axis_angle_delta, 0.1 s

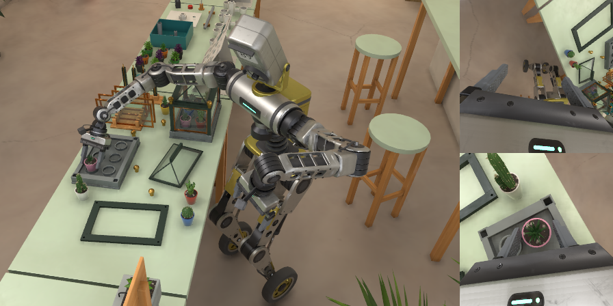R 593 -411 64, 51 29 -81, 50 -87 1, 64. L 419 375 382, 0 -26 -97, 0 -97 26, 110. Base. Camera 994 979 1315, -48 -58 -66, -79 61 4

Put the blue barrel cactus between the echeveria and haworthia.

right position: 0.0 0.0 0.4; rotation: -0.93 0.32 -0.16 0.1
base: 0.0 0.0 0.0
